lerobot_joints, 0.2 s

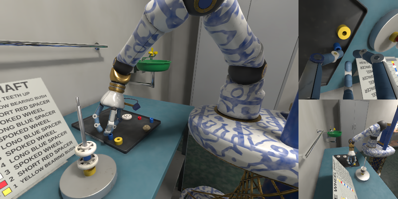R joints -67 55 -60 109 86 62 -116, 490 270 54, 9 39 -92, 17 90 40, 25, tips 0 -22 146, 18 11 146, -17 10 145. Torso joints 536. Base. Camera 147 603 338, 41 -85 -34, -90 -44 1
{"j1.pos": -66.6, "j2.pos": 54.7, "j3.pos": -60.0, "j4.pos": 109.1, "j5.pos": 86.3, "j6.pos": 62.1, "j7.pos": -116.3, "grip.pos": 18, "thumb_x.pos": 0.0, "thumb_y.pos": -21.6, "thumb_z.pos": 145.8, "index_x.pos": 18.0, "index_y.pos": 10.5, "index_z.pos": 145.9, "middle_x.pos": -16.9, "middle_y.pos": 9.6, "middle_z.pos": 145.5, "t1.pos": 535.6, "forward.pos": 0.0, "left.pos": 0.0, "turn_left.pos": 0.0}

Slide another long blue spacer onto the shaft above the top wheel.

{"j1.pos": -72.4, "j2.pos": 56.6, "j3.pos": -64.1, "j4.pos": 108.7, "j5.pos": 82.0, "j6.pos": 58.6, "j7.pos": -110.6, "grip.pos": 16, "thumb_x.pos": 0.0, "thumb_y.pos": -19.6, "thumb_z.pos": 144.8, "index_x.pos": 15.0, "index_y.pos": 8.6, "index_z.pos": 144.9, "middle_x.pos": -14.9, "middle_y.pos": 8.6, "middle_z.pos": 144.5, "t1.pos": 534.5, "forward.pos": 0.0, "left.pos": 0.0, "turn_left.pos": 0.0}
